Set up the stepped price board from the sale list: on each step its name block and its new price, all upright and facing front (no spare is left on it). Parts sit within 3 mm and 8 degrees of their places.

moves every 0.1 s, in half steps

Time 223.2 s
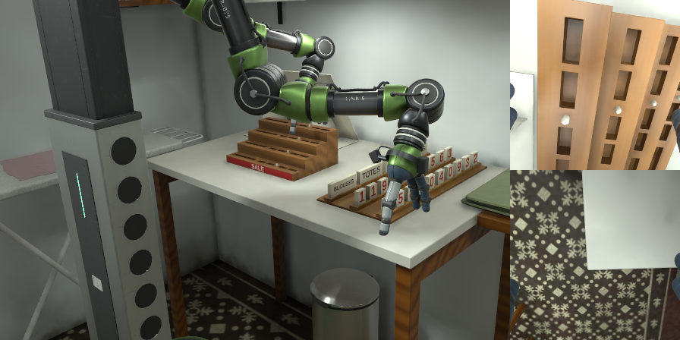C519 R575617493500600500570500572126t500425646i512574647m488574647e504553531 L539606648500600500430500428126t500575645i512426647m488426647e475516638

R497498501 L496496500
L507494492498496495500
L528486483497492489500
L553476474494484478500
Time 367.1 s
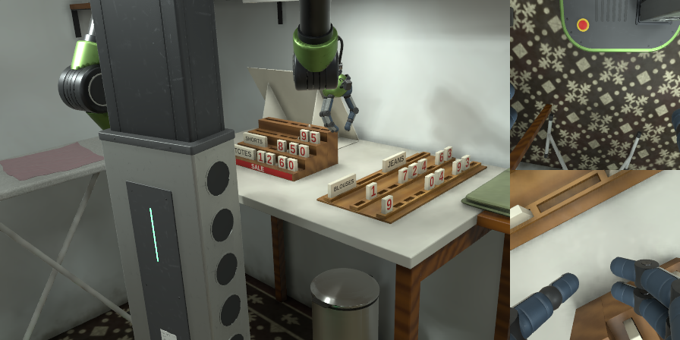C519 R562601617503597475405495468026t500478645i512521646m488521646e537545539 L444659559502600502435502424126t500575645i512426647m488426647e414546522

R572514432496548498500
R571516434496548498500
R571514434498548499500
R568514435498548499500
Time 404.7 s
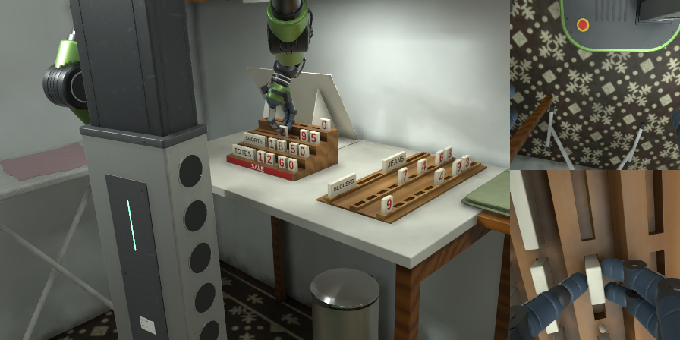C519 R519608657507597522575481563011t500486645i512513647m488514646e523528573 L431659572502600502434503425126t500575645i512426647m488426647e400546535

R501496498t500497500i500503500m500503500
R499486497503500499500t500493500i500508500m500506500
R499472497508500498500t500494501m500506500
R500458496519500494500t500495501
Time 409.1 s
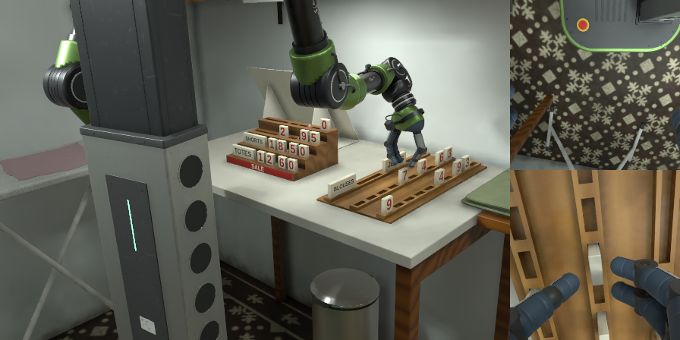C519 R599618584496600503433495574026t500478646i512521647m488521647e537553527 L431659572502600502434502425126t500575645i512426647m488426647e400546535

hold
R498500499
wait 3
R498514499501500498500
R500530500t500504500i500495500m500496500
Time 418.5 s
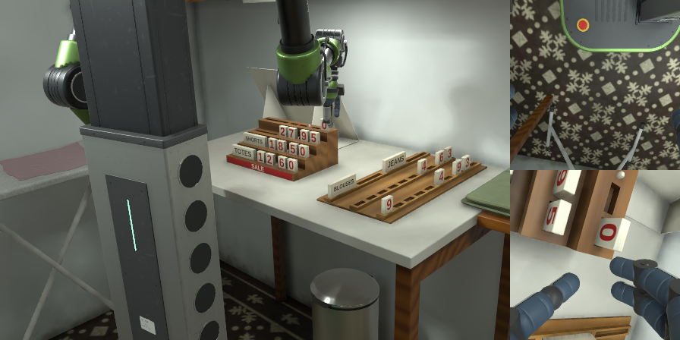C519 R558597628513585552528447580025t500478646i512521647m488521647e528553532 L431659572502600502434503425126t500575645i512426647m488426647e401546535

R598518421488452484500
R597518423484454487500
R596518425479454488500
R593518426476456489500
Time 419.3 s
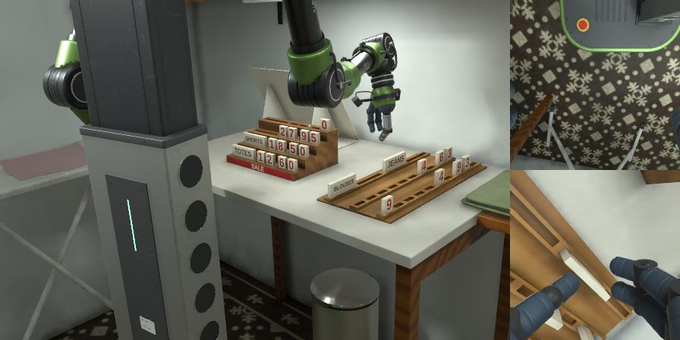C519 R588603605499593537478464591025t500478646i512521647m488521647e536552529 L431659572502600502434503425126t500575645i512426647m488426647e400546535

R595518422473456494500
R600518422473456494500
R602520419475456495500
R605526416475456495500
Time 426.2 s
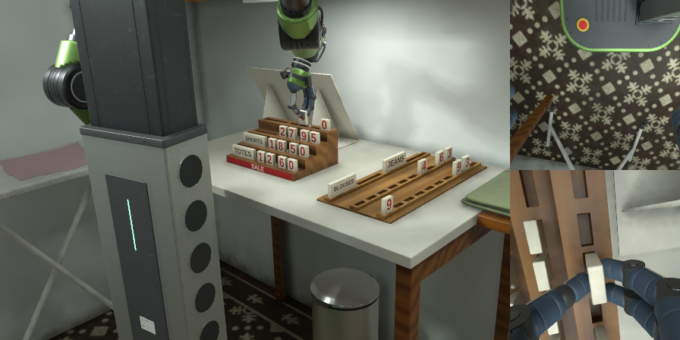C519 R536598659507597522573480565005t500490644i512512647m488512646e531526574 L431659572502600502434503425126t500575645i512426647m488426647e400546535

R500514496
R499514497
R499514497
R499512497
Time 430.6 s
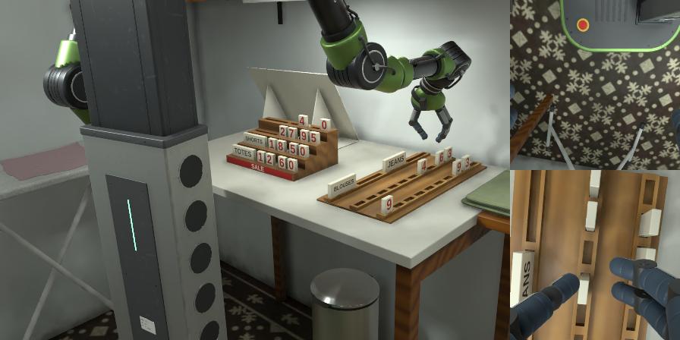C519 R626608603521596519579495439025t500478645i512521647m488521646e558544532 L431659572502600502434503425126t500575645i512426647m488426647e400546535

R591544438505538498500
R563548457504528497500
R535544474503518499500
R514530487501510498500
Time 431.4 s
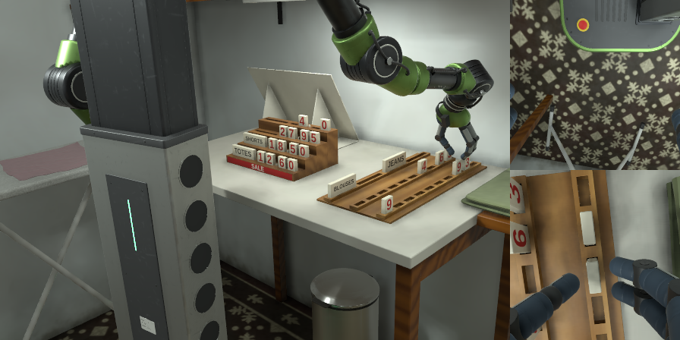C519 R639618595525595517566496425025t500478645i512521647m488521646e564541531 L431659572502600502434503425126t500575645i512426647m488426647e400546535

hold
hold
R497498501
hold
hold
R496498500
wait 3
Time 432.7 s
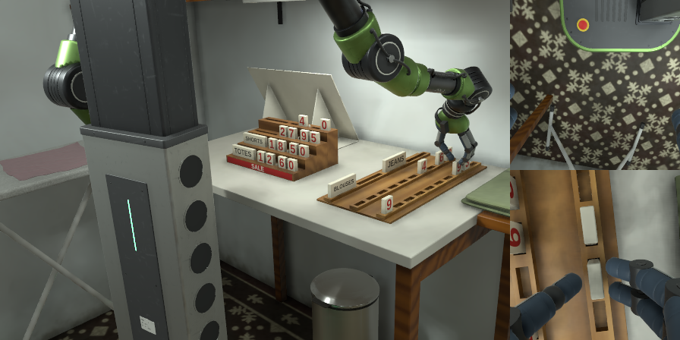C519 R639623595525595517566496425019t500481645i512517646m488518647e566540531 L431659572502600502434503425126t500575645i512426647m488426647e400546535

R498528499t500504500i500495500m500495500
Rt500504500i500496500m500495500
R498504499i500495500m500495500
R496496498t500504500i500495500m500495500
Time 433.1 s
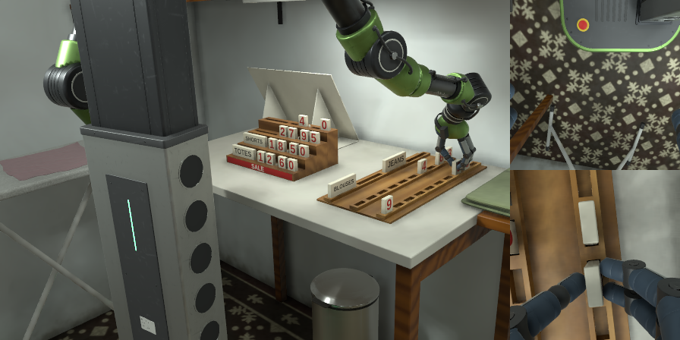C519 R639626595525595517566496425010t500485645i512512647m488513647e567539532 L431659572502600502434502425126t500575645i512426647m488426647e400546535

R496474498507500499500t500501500i500495500m500495500
R498450499515496497500t500505498i500496498m500496498
R500428504523480496500t500516492i500488494m500488494
R500418512526458494500t500527485i500480489m500480489
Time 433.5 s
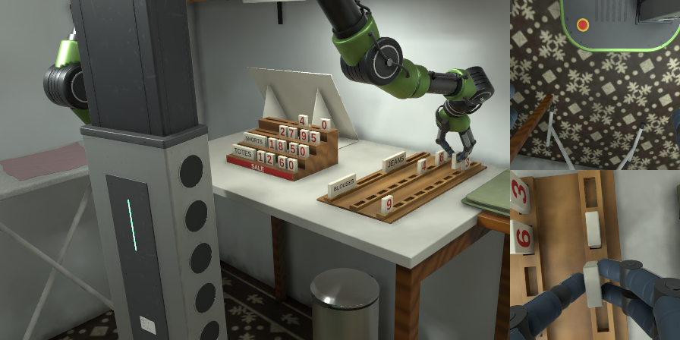C519 R639618596525593525570501428007t500486644i512510646m488511646e564542530 L431659572502600502434502425126t500575645i512426647m488426647e400546535

R496422523521436491500t500528483i500478488m500478488
R488430534513422489500t500527485m500478489
R477442542508414486500
R463452546505410487500i500477488
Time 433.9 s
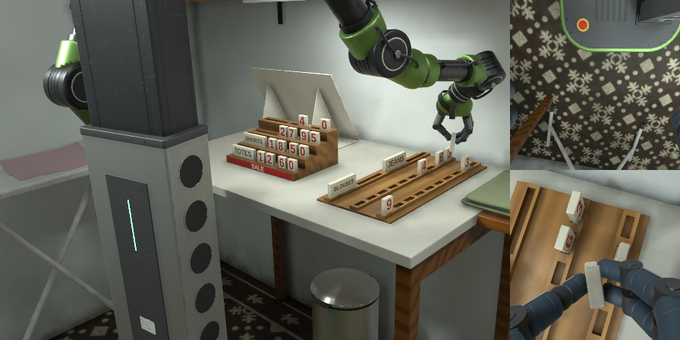C519 R637608601517589542593500463005t500488643i512510646m488510646e569538531 L431659572502600502434502425126t500575645i512426647m488426647e400546535

R453460547504408484500t500525486
R445464545504408484500
R442470543504408484500
R439472544503408481500
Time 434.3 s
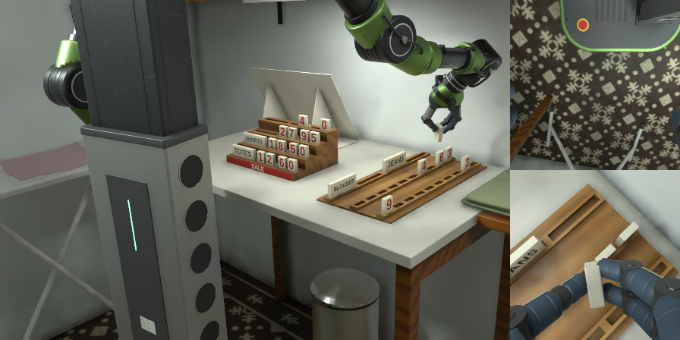C519 R630603608504588548599492506005t500488643i512510646m488510646e574532538 L431659572502600502434502425126t500575645i512426647m488426647e400546535

R440476542503410481500
R439478544503410481500
R440478542502410480500
R440478542502408480500
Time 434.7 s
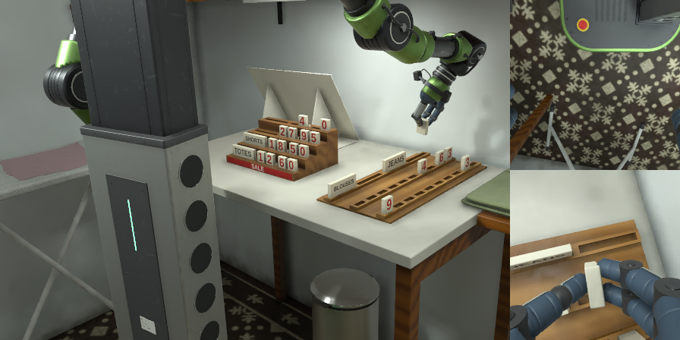C519 R619599616487587547579480558005t500488643i512510646m488510646e574526547 L431659572502600502434502425126t500575645i512426647m488426647e400546535

R439478540500408479500
R439478540500410479500
R438478539500410479500
R437478541498410478500
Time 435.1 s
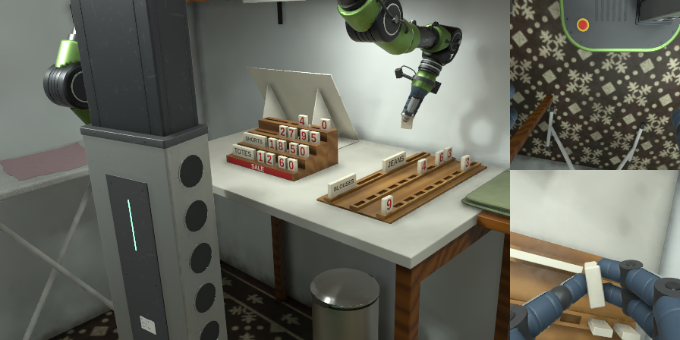C519 R609596622475589538539473588005t500488643i512510646m488510646e571522556 L431659572502600502434502425126t500575645i512426647m488426647e400546535

R437478541498410478500
R435478540498410478500
R434478537495408479500
R432478536495408479500
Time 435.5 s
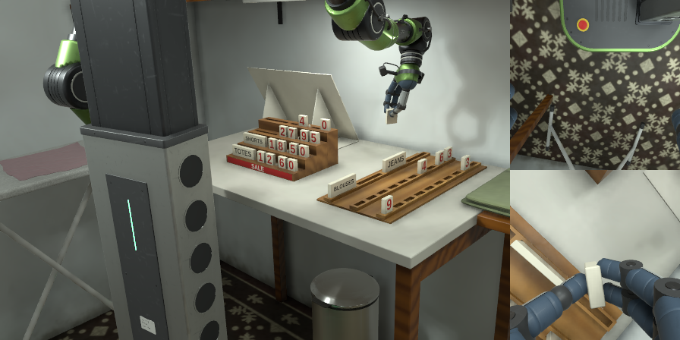C519 R599593628470593523488473595005t500488643i512510646m488510646e564522563 L431659572502600502434502425126t500575645i512426647m488426647e400546535

R432478536493408480500
R430478537493410480500
R428478536492410482500
R426478535492410482500
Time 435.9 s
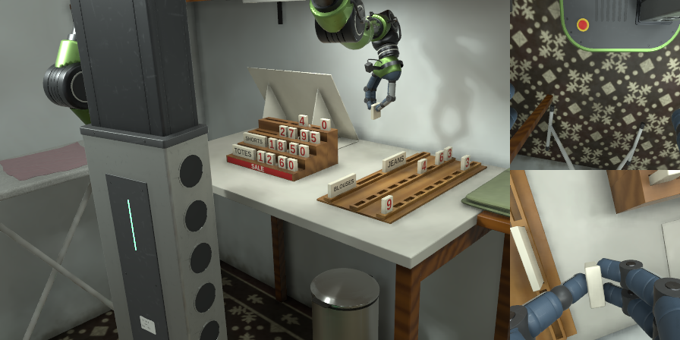C519 R588590634473596505441480578005t500488643i512510646m488510646e554523568 L431659572502600502434502425126t500575645i512426647m488426647e400546535

R426478535491410484500
R423476536491408484500
R423476536490408485500
R422478535489408487500
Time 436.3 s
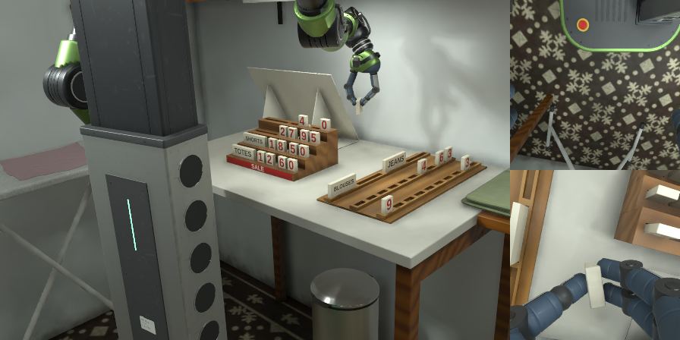C519 R577587640484598489409489540005t500488643i512510646m488510646e543525571 L431659572502600502434502425126t500575645i512426647m488426647e400546535

R422478535489410487500
R421476536488410489500
R415478538490408490500
R411482538489408492500
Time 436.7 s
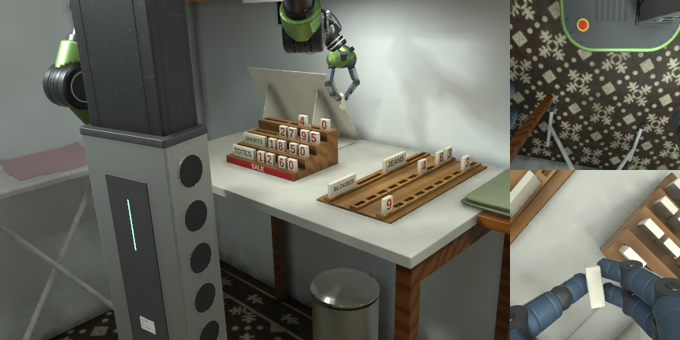C519 R564583645498597477400496491005t500488643i512510646m488510646e533528572 L431659572502600502434502425126t500575645i512426647m488426647e400546535

R405490537489408492500
R401504535488410493500t500524487i500476487m500477488
R411540524488420498500
R431572513488434505500
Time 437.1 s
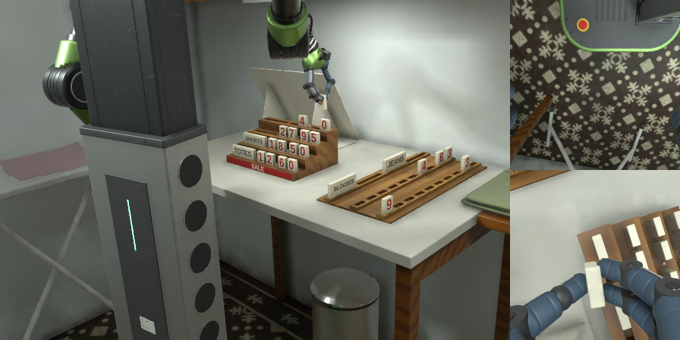C519 R549586651514595473416497446005t500488643i512510646m488510646e523531570 L431659572502600502434503425126t500575645i512426647m488426647e400546535

R459584505491458509500
R480576498493478512500
R495550497
hold
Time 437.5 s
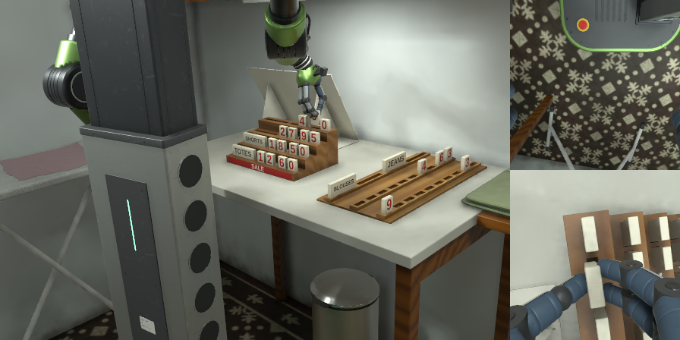C519 R546597651513595471424490436005t500488643i512510646m488510646e522530570 L431659572502600502434502425126t500575645i512426647m488426647e400546535

hold
R499500497
hold
R499498497
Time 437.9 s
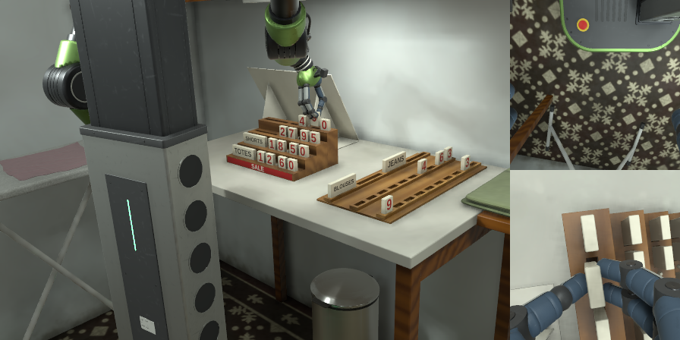C519 R546597651512595471424490436005t500488643i512510646m488510646e522530570 L431659572502600502434503425126t500575645i512426647m488426647e400546535

hold
hold
R502498496
hold
hold
R502500496
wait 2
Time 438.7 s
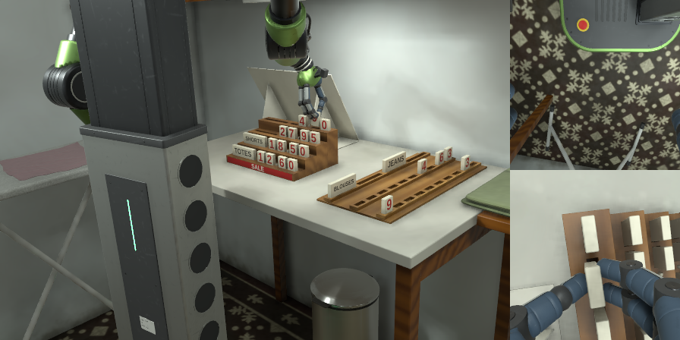C519 R546598651512595471424490436005t500488643i512510646m488510646e522531570 L431659572502600502434503425126t500575645i512426647m488426647e400546535

hold
R500498496
R499498493
R499502490
R499506490
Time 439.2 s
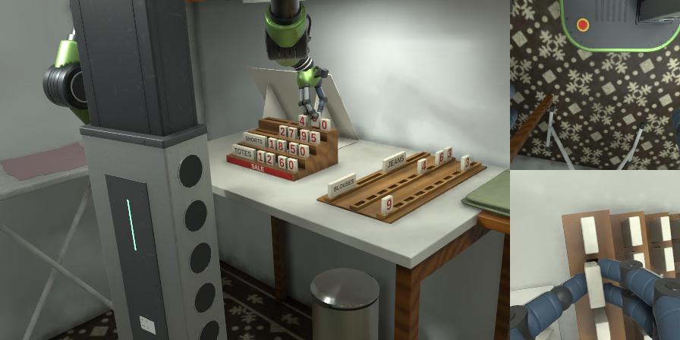C519 R546598651512595471424490436005t500488643i512510646m488510646e522531570 L431659572502600502434502425126t500575645i512426647m488426647e400546535

R499510493
R500512496
R499514497t500524488i500476486
R499514497
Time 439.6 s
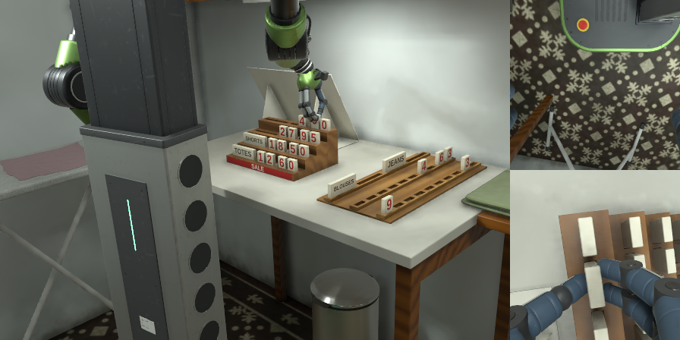C519 R546600650512595471424490436005t500488643i512510646m488510646e522531569 L431659572502600502434503425126t500575645i512426647m488426647e400546535

R499514497
R500512496
R502508496500500500500
hold
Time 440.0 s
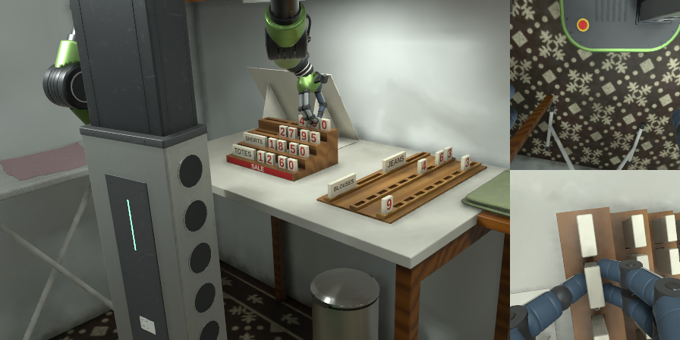C519 R546602650512595471424490436005t500487644i512510646m488510646e522531570 L431659572502600502434503425126t500575645i512426647m488426647e400546535

hold
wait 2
Rt500512495i500487494m500488495
R499500497t500499500i500499500m500499500
Rt500499500i500501500m500501500
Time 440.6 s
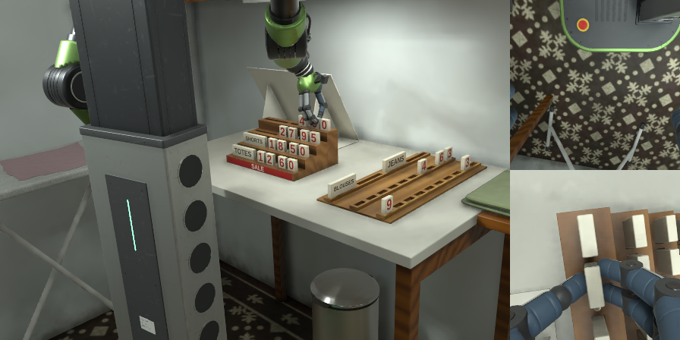C519 R546602650512595471424490436007t500486644i512510646m488511646e522531570 L431659572502600502434503425126t500575645i512426647m488426647e400546535

Rt500499500i500501500m500501500
R501492498
R501476498t500499500i500502500m500502500
R507452488500506500500t500493501i500510500m500509500
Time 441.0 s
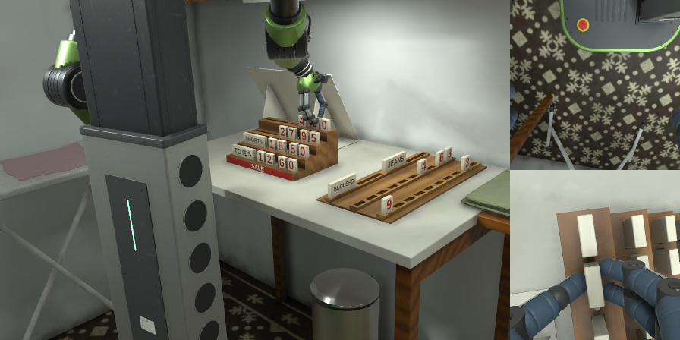C519 R546601650512595471424490436011t500485644i512512646m488513646e522531570 L431659572502600502434502425126t500575645i512426647m488426647e400546535

R517432466502518501500t500490501i500511500m500509500
R531432435504530502500t500493501i500507500m500507500
R548454405506540501500t500498501m500503500
R557482383506544501500
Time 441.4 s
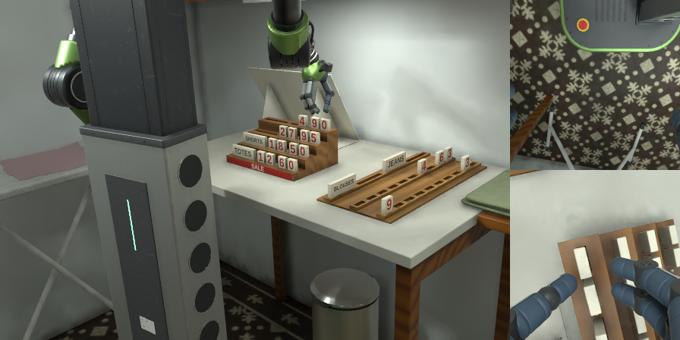C519 R550592643508596472417490446027t500477645i512521646m488521646e524537563 L431659572502600502434503425126t500575645i512426647m488426647e400546535

R562504374506548501500
R561516376506550501500t500501500
R559520380506550501500
R557522383505550498500
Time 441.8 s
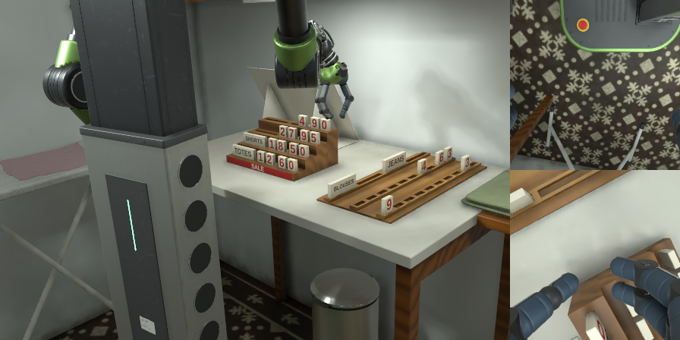C519 R559593624500597475405492469026t500478646i512521646m488521646e527546548 L431659572502600502434503425126t500575645i512426647m488426647e400546535

R556522385505550498500
R555522387505550498500
R554522388506550497500
R553522390506550497500
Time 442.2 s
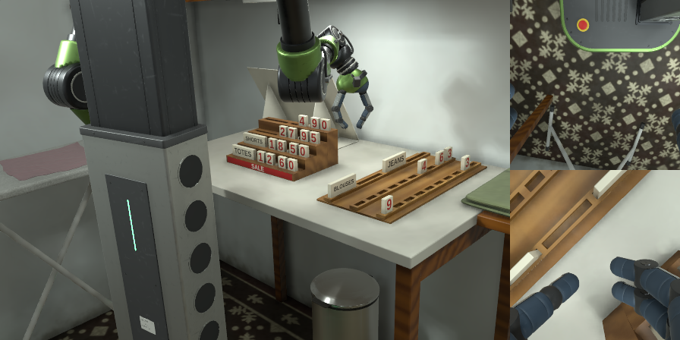C519 R568597606494598480400493496026t500478646i512521646m488521646e529552535 L431659572502600502434502425126t500575645i512426647m488426647e401546535

R553520390506548497500
R553520390506548497500
R553520390505550496500
R553522390505550496500
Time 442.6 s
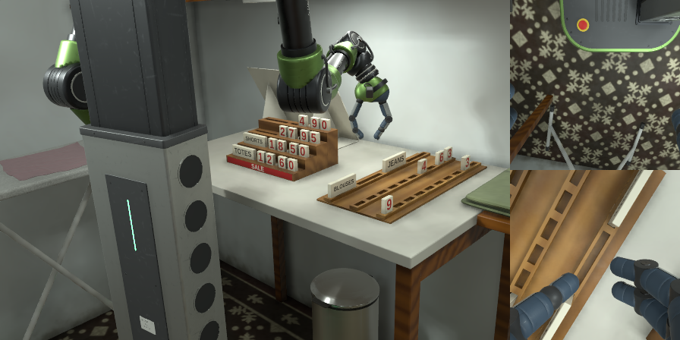C519 R577600589490599486403494523026t500478646i512521646m488521646e528555524 L431659572502600502434503425126t500575645i512426647m488426647e401546535

R553522390506550494500
R553522387506548494500
R555522384504548493500
R556524382504550493500
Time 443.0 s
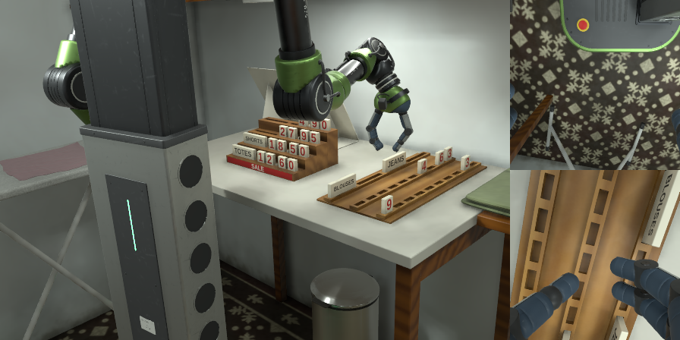C519 R586604572490599492412495548026t500478646i512521646m488521646e526556515 L431659572502600502434503425126t500575645i512426647m488426647e401546535

R558524379502550492500
R559530375502548492500
R559536375502548492500
R553530392501540494500
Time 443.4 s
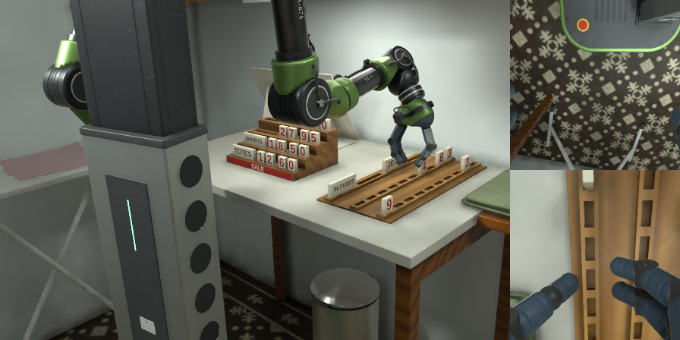C519 R596609553492600496429497570026t500478646i512521646m488521646e524557509 L431659572502600502434503425126t500575645i512426647m488426647e401546535

R536516422500530496500
R521502454499518497500
R510496478499510497500
hold
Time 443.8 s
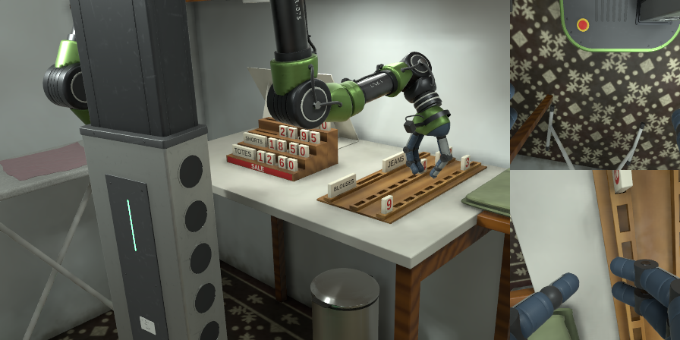C519 R601610543493600498439497579026t500478646i512521646m488521646e524557508 L431659572502600502434503425126t500575645i512426647m488426647e400546535

R499498497
hold
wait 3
R497500501
hold
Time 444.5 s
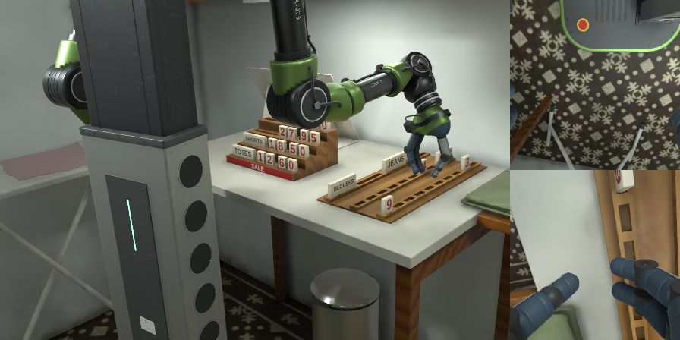C519 R601610543494600498439498579026t500478646i512521646m488521646e524557508 L431659572502600502434503425126t500575645i512426647m488426647e400546535

hold
hold
hold
B498508504
R500498500 B493521511
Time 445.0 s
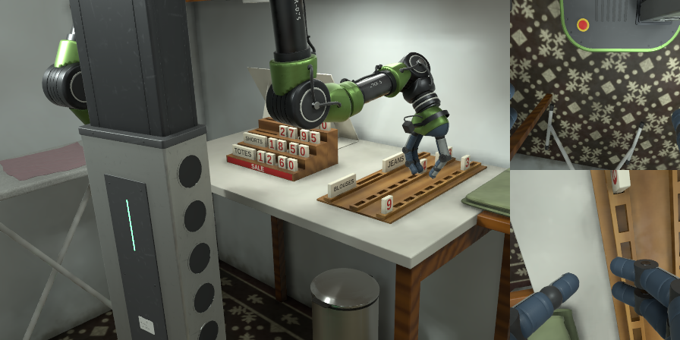C519 R600611544493600498439497579026t500478646i512521646m488521646e523557509 L429659572501600502435502424126t500575645i512426647m488426647e399546535

B488535519
B484546525
B482553528
B481555529
